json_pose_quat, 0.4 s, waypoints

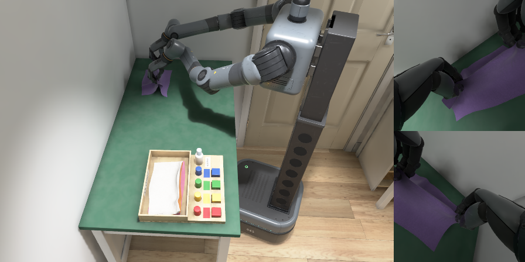R 762 -167 67, -1 0 -100, 89 46 -1, 0, tips 17 46 121, 25 58 124, 6 57 124, -13 53 121. L 686 -17 66, 0 1 -100, -90 -45 0, 0, tips 17 -45 121, 24 -58 125, 6 -56 124, -13 -52 121. Base. Camera -38 1127 1051, 27 -64 -72, -92 -40 0
{"right": {"position": [0.762, -0.167, 0.067], "rotation": [0.002, -0.522, -0.853, 0.002], "gripper": 0.000, "thumb": [0.017, 0.046, 0.121], "index": [0.025, 0.058, 0.124], "middle": [0.006, 0.057, 0.124], "ring": [-0.013, 0.053, 0.121]}, "left": {"position": [0.686, -0.017, 0.066], "rotation": [0.003, -0.850, 0.526, 0.002], "gripper": 0.000, "thumb": [0.017, -0.045, 0.121], "index": [0.024, -0.058, 0.125], "middle": [0.006, -0.056, 0.124], "ring": [-0.013, -0.052, 0.121]}, "base": [0.000, 0.000, 0.000]}

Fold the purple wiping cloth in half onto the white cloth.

{"right": {"position": [0.762, -0.166, 0.061], "rotation": [0.002, -0.526, -0.850, 0.002], "thumb": [0.021, 0.070, 0.107], "index": [0.023, 0.040, 0.117], "middle": [0.006, 0.047, 0.119]}, "left": {"position": [0.686, -0.017, 0.055], "rotation": [0.003, -0.847, 0.531, 0.003], "gripper": 0.001, "thumb": [0.021, -0.071, 0.107], "index": [0.023, -0.038, 0.116], "middle": [0.006, -0.047, 0.120]}}
